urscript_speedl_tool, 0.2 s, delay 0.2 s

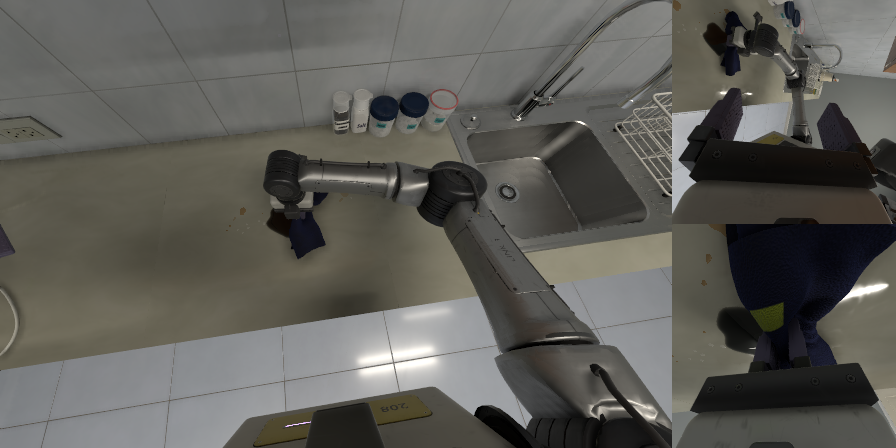R -103 555 254, 1 100 0, 100 -1 2, 14. L -297 156 67, 63 50 59, 56 -82 10, 94. Base. Camera 1432, 0 93 36, 100 0 0

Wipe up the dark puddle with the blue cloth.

speedl(in_tool([-0.019, -0.153, -0.005, 0.00, 0.00, 0.00]), a=5) # right
rq_move(233) # right
speedl(in_tool([0.000, 0.000, 0.000, 0.00, 0.00, 0.00]), a=5) # left
rq_move(0) # left
set_base([0.000, 0.000, 0.00])
